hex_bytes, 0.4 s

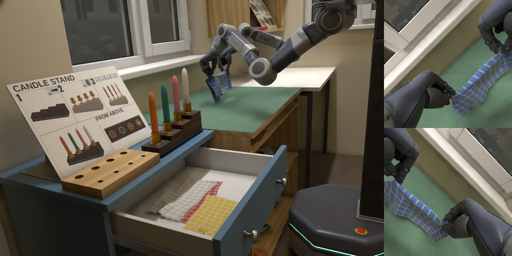R 167 215 1754, -1 100 1, -94 -1 34, 0, tips 15 40 125, 22 52 126, 5 50 126, -10 43 56, -22 42 51. L 77 215 1592, 0 100 0, 79 0 -61, 0, tips 15 -53 121, 27 -52 126, 5 -37 118, -10 -43 56, -22 -42 51. Base. Camera 1121, -2 29 96, 100 8 0

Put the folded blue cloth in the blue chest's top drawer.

83467A7E6800800800FFF80080080080080080080080080080080080080080080083F9937E6800800800FFF800800800800800800800800800800800800800800800800800800
